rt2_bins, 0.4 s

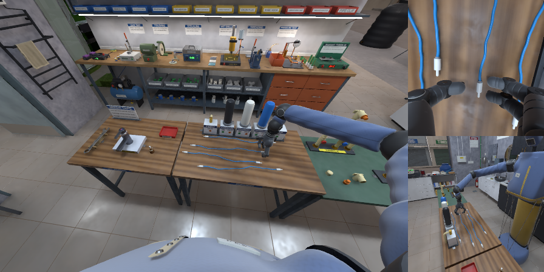R 760 -406 33, 0 0 -100, 100 -7 0, 40, tips 0 -32 158, 15 30 160, -15 30 160. Base. Camera 137 -5 858, 68 3 -74, 4 -100 -1

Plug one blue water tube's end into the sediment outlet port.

0 130 128 125 128 128 126 192 128 130 128 128 126 128 128 126 128 128 128 128
